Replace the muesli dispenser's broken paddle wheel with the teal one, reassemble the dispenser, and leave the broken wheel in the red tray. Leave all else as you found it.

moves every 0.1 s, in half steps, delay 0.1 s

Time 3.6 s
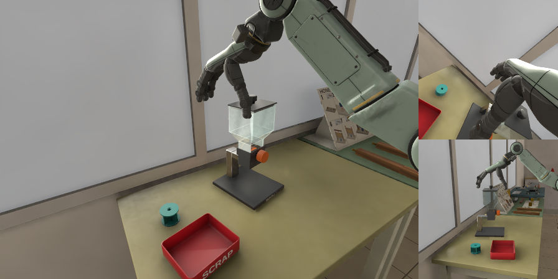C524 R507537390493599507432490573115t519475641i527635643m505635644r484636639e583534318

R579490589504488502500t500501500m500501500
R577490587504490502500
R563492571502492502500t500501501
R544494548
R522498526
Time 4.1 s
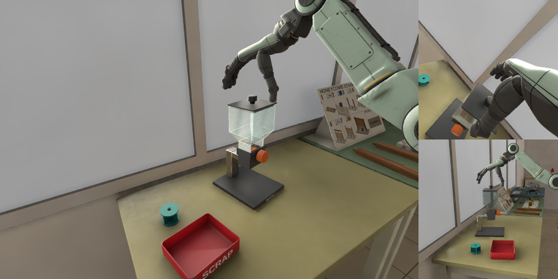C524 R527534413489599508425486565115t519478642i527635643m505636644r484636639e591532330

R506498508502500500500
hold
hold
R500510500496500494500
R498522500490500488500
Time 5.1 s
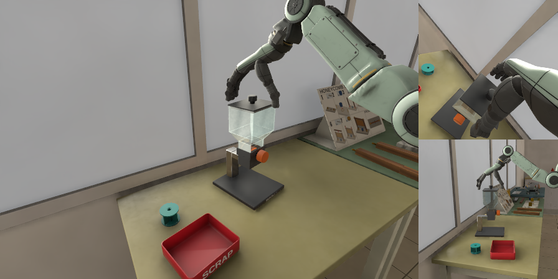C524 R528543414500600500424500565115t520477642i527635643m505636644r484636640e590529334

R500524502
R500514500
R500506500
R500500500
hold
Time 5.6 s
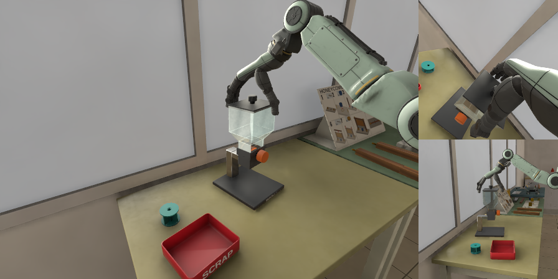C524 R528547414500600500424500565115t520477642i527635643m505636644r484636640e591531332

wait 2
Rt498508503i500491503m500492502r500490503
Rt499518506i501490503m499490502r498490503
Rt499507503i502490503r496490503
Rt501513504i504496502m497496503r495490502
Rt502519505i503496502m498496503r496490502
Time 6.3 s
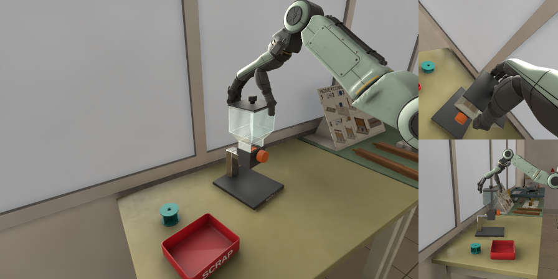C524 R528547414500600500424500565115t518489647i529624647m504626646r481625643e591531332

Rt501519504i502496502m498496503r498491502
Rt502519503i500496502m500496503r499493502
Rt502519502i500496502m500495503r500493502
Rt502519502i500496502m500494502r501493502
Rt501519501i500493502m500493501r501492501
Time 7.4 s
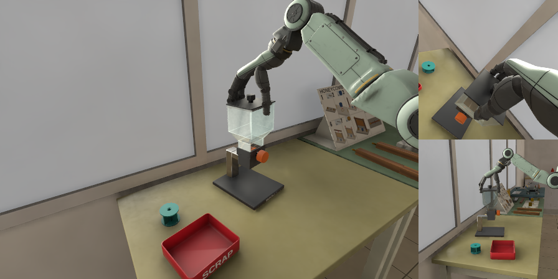C524 R528545414500600499424501565097t521505651i531626648m502617652r478612646e591530333

R500448500
R502436500
R506428506
R518418528
R534420550
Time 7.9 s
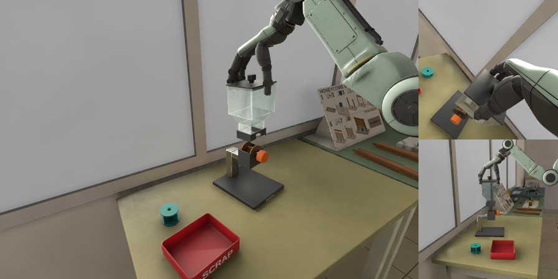C524 R529529416500600500424500565097t522505651i531626648m502617652r478612646e588526339

R547466572
R557522583
R557560581
R549578574
R541590562502502500500
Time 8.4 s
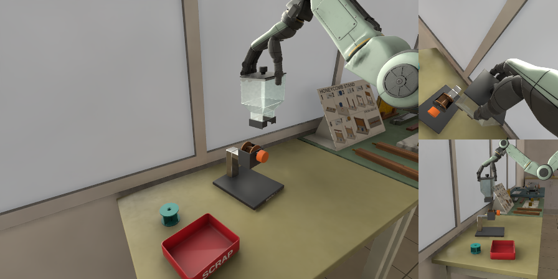C524 R543531436500600499424501565097t522505651i531626648m502617652r478612646e592518351

R538598554
R534604546
R530608540
R524610532
R518604526
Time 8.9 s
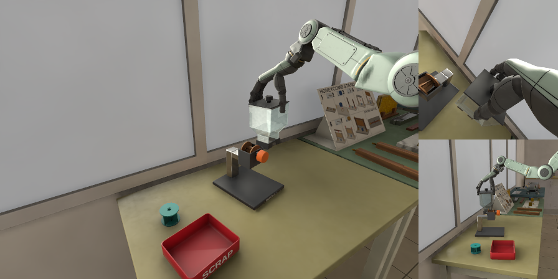C524 R552559450500600498425501566097t522505651i531626648m502617652r478612646e599518353

R514580518
R508552512
R504524504
hold
R500498498
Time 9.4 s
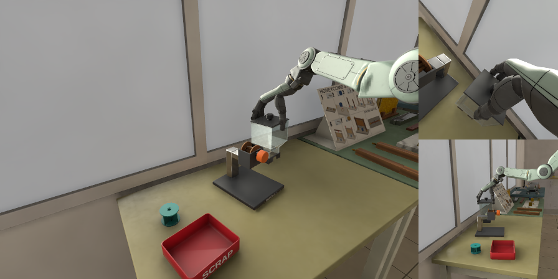C524 R555576454500600499425501566097t522505651i531626648m502617652r478612646e600517355

hold
R500500500
R500510498502498500500
R502520496502496502500
R502520494
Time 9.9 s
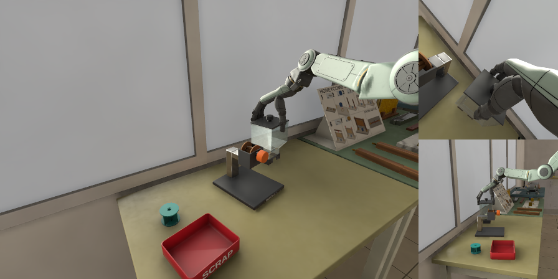C524 R555578454500600500424500565097t522505651i531626648m502617652r478612646e600518354

R502514498502500502500
R500512498
R500510498
hold
hold
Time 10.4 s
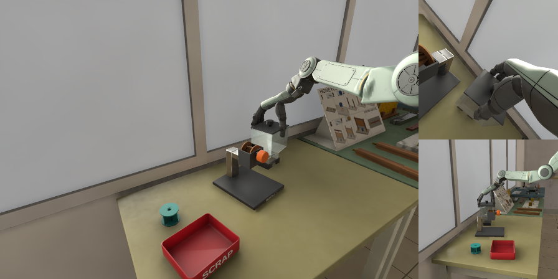C524 R555582453499600501424499565097t522505651i531626648m502617652r478612646e601518354

hold
R500502500t499514501i500495501m500496500r501495500
Rt500505500i500498500m500499500r500498500
Rt500499500i500501500m500501500r500501500
Ri500501500
Ri500501499m500501500r500501500
Rt500501500i500501499m500502500r500501500
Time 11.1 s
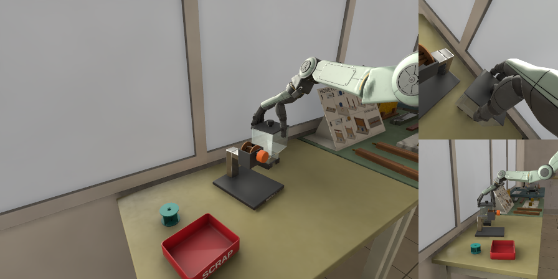C524 R555582453499600501424498565101t521502651i531627647m502617652r478613646e601518354

Rt501499500i500504498m500504499r500503500
Rt500488497i499509496m501509497r501509500
Rt499478492i498513492m502512494r503517497
Rt498475491i497510494m503512494r504518494
Rt498485493m502509495r504511495
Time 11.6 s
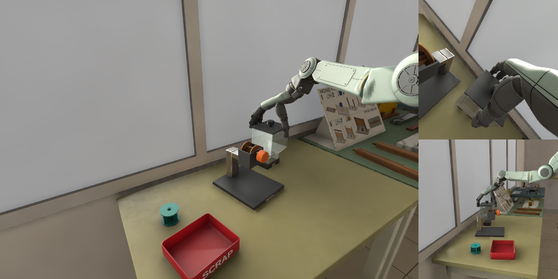C524 R555582453499600501424498565115t521487646i530638641m503628648r480627645e601519353

Rt499495498i498501500r503506496
R500496500t500501500i499499501
R500480500t500501500i499498502
R500460500i500497502
R500438500i500497502
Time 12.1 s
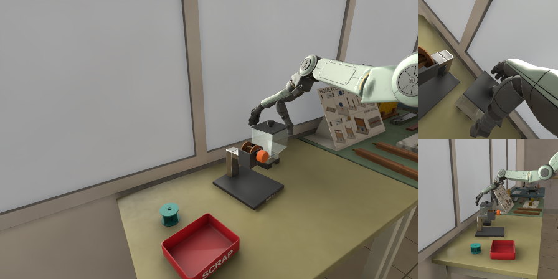C524 R555579453499600501424498565115t520478642i527640640m505635644r483636640e601519353

R500426500i500497502
R500434500i500497502m501500500
R500454500
R500476500
hold
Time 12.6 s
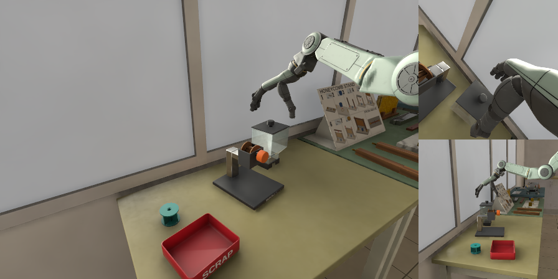C524 R555563453499600501424498565115t519478642i527635643m505635644r483636640e601518354

hold
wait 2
Rt500500501i498499501m500492501r500498501
Rt500503503i496496503m500462498r500478502
Rt500508504i494492504m501434477r501432488
Rt500509504i494491504m502432453r502421458
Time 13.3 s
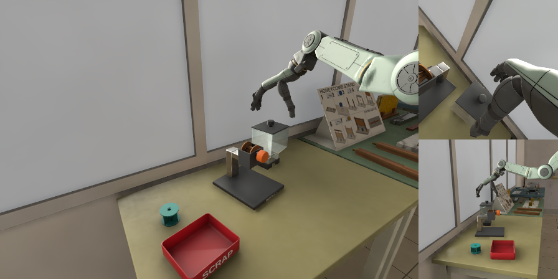C524 R555563453499600501424498565115t519479644i525633645m506610644r483621642e601518354

Rm502458451r503442444
hold
hold
Rm500499496r501499492
Rr500500494
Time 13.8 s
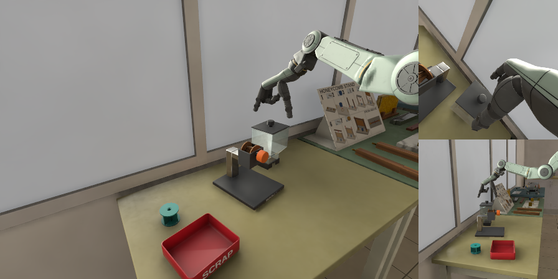C524 R555563453499600501424498565083t519487647i520625648m508553591r486548586e601518354

R500498500
Re500506504
Re500516506
Re500522506
Re498526508
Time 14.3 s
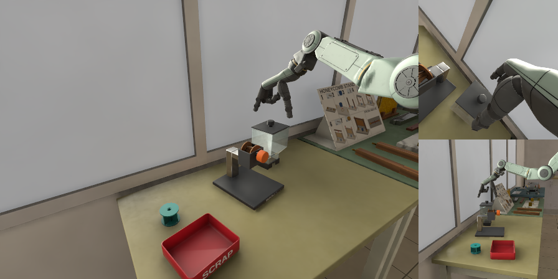C524 R555563453499600501424499565083t519487647i520625648m508553590r486548580e601520354

Re498528508
Re498530508
Re498528510
Re498528510
Re498526512
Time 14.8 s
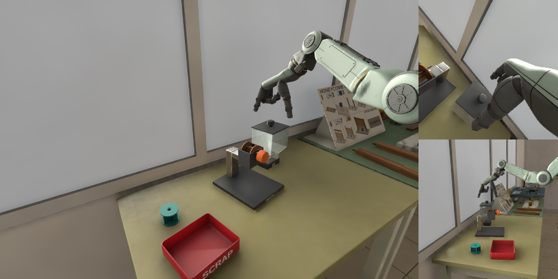C524 R555563453499600501424498565083t519487647i520625648m508553590r486548580e600528356

Re498526512
Re498524510
R500502500e498518508
Re498512508
hold
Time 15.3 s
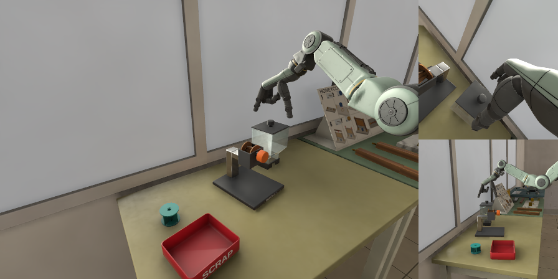C524 R555563453499600501424499565083t519487647i520625648m508553590r486548580e600535358

hold
hold
hold
R496492484496510504500t500508502i500498501
R494484468492520508500t500511502i500495502
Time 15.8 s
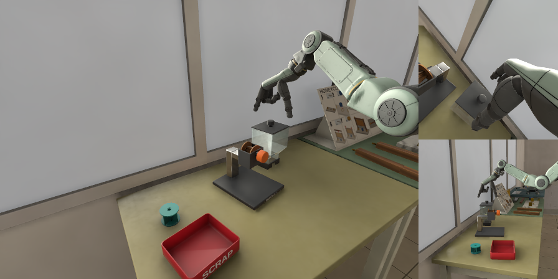C524 R555563453499600501424499565083t519487647i520625648m508553590r486548580e600536359

R494482456490534512500t500513501i500492501
R492484448486544516500t500512500i500490501
R492490446484550518500t500510500i500491500
R494496448482552518500t500505500i500494499
R494500448482552518500t500505500i500494499
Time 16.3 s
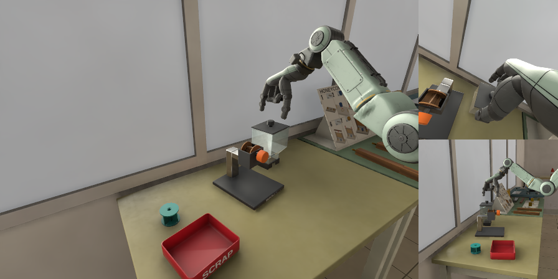C524 R553558439482598492456499590057t519505649i520611651m508553590r486548580e600545348

R492502448482552518500i500497500
R492506450482550518500i500496500
R494510452484550518500t500499500i499500500
R496514454482552518500t500505500i500494500m500500499r500501498
R494516458482552518500t500501500i500500499m500499500r500500499
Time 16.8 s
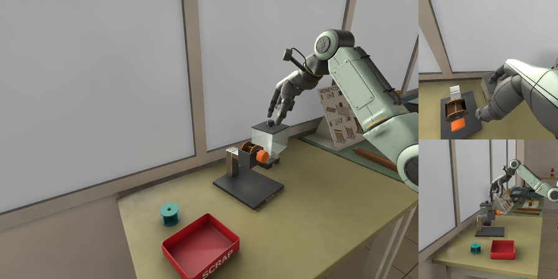C524 R550559425460591491504511599052t519508649i519606650m508553590r486548580e600554334

R494518458482552518500i500498500
R494522458482552518500
R494526458484552518500
R494532456484550518500i500499500m500501500
R494540454484548518500
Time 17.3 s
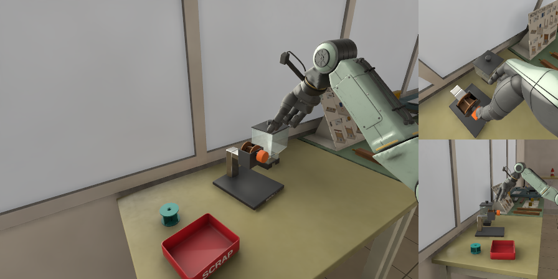C524 R548565414443582503548531583048t520510649i519603650m508552590r486548579e600559322

R494546456484546516500
R494544464488536512500
R494536474492524508500
R498520486
R500508496498502500500
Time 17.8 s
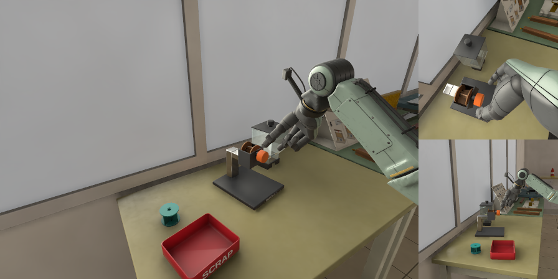C524 R546576404436575515567545559049t520510649i519603650m508553590r486548579e602563311

hold
hold
R490512502t500501500i500499500
R480524504t500505500i500496500
R476526504
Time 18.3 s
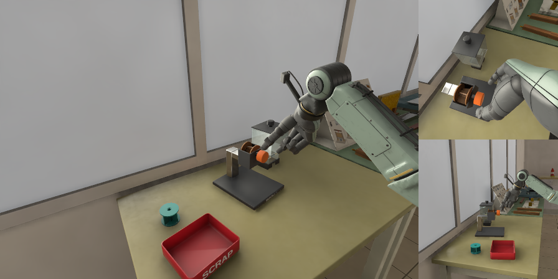C524 R545578405436576515567545558048t520510649i519602650m508553590r486548579e602563310

R476526504t500505500i500496500
R480524506t500504500i500495500
R484520504t500504500i500495500
R490510502t500504500i500495500
Rt500504500i500495500
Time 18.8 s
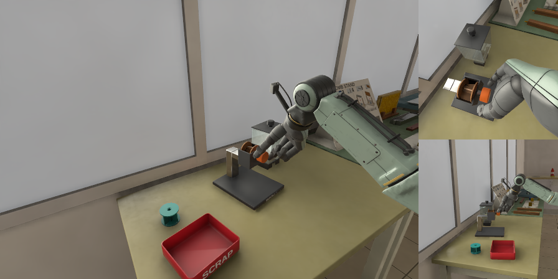C524 R539584406436576514567545558037t520517649i519595650m508553590r486548579e600563310

R500500500t500504500i500495500
Rt500504500i500495500
Rt500504500i500494500
Rt500504500i500494500
Rt500504500i500494500
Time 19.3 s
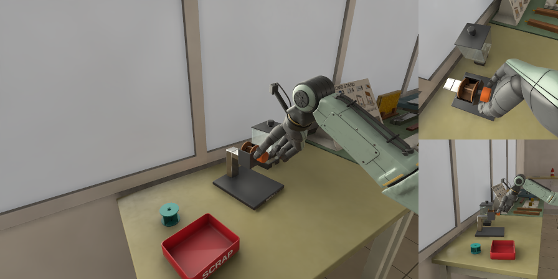C524 R539584406436576515567545558029t519523649i520588650m508553590r486548579e600563310

Rt500504500i500494500
Rt500504500i500494500
Rt500505500i501494500
Rt500505500i500499500
Rt500505499i501493498
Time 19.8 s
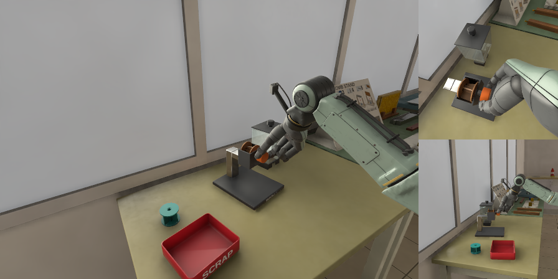C524 R539584406436576515567545558020t519528649i520581651m508553590r486548579e600563310

Rt501515496i502483495m500500497r500501498
Rt502524493i504473491m500499496r500500496
Rt503527492i505471490
Rt502527492i505471490m500500496r500500497
Rm500500496r500500497
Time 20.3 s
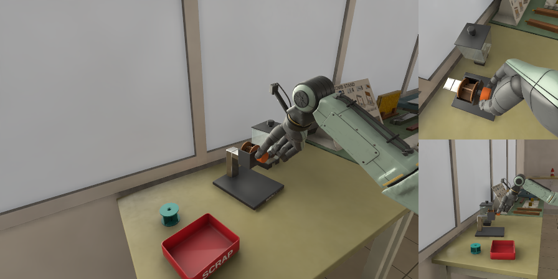C524 R539584406436576515567545558017t520530648i520580650m508552586r486548576e600563310

Rm500500496r500500497
Rm500500496r500501497
R502500498m500500496r500501497
R504500496
R506500494t503527492m500500497r500501497
